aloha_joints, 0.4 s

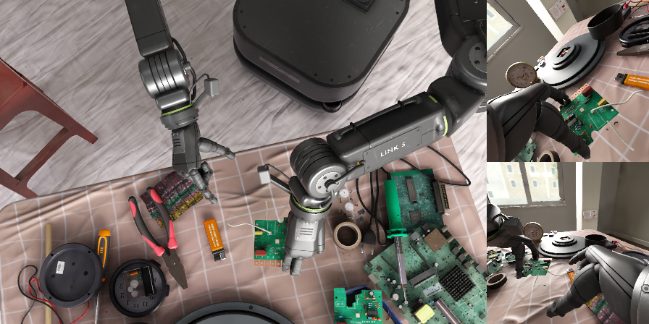R joints 90 12 -87 64 -86 30 -133, 657 124 101, -8 72 -68, 96 25 15, 53, tips 13 -6 104, 13 84 105, 5 37 63, -9 34 55, -18 32 50. L joints 104 39 -105 72 70 -70 68, 677 287 61, 1 -4 -100, -87 -49 1, 81, tips 13 9 104, 19 -87 105, 5 -87 105, -8 -35 47, -18 -36 43. Torso joints 307. Camera 782 263 925, -20 -14 -97, -56 83 -1
[1.820, 0.688, -1.824, 1.261, 1.217, -1.224, 1.183, 1.00, 0.013, 0.009, 0.104, 0.019, -0.087, 0.105, 0.005, -0.087, 0.105, -0.008, -0.035, 0.047, -0.018, -0.036, 0.043, 1.570, 0.212, -1.519, 1.115, -1.494, 0.518, -2.329, 0.66, 0.013, -0.006, 0.104, 0.013, 0.084, 0.105, 0.005, 0.037, 0.063, -0.009, 0.034, 0.055, -0.018, 0.032, 0.050, 0.307]

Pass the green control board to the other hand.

[1.817, 0.751, -1.776, 1.506, 1.227, -1.151, 1.100, 0.85, 0.013, -0.003, 0.107, 0.019, -0.081, 0.107, 0.005, -0.082, 0.106, -0.008, -0.036, 0.047, -0.018, -0.036, 0.043, 1.570, 0.212, -1.519, 1.115, -1.495, 0.517, -2.327, 0.67, 0.013, -0.006, 0.104, 0.013, 0.084, 0.105, 0.005, 0.036, 0.063, -0.009, 0.034, 0.056, -0.018, 0.032, 0.050, 0.307]
